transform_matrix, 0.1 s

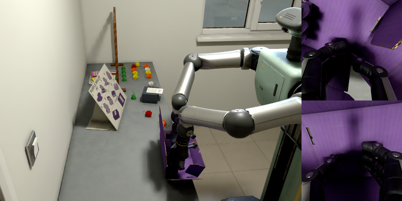R 525 -64 21, 0 0 -100, 8 100 0, 39, tips 0 -29 145, 23 27 147, 0 28 147, -23 27 147. L 552 77 46, 11 0 -99, -33 94 -4, 0, tips 0 0 141, 23 -20 146, 0 -15 146, -23 -20 146. Base. Camera 804 1051 981, -11 -86 -49, -99 12 1
right matrix: -0.997 0.078 0.000 0.525 0.078 0.997 0.003 -0.064 0.000 0.003 -1.000 0.021; gripper: 0.039; thumb: 0.000 -0.029 0.145; index: 0.023 0.027 0.147; middle: 0.000 0.028 0.147; ring: -0.023 0.027 0.147
left matrix: -0.939 -0.325 0.112 0.552 -0.328 0.945 -0.004 0.077 -0.104 -0.041 -0.994 0.046; gripper: 0.000; thumb: 0.000 0.000 0.141; index: 0.023 -0.020 0.146; middle: 0.000 -0.015 0.146; ring: -0.023 -0.020 0.146
base: 0.000 0.000 0.000

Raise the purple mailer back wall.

right matrix: -0.997 0.078 -0.008 0.524 0.078 0.997 -0.006 -0.066 0.008 -0.007 -1.000 0.009; gripper: 0.036; thumb: 0.000 -0.028 0.146; index: 0.023 0.030 0.148; middle: 0.000 0.026 0.148; ring: -0.023 0.029 0.148
left matrix: -0.933 -0.344 0.103 0.556 -0.346 0.938 -0.001 0.078 -0.097 -0.036 -0.995 0.028; thumb: 0.000 -0.009 0.136; index: 0.023 -0.020 0.147; middle: 0.000 0.001 0.140; ring: -0.023 -0.019 0.146
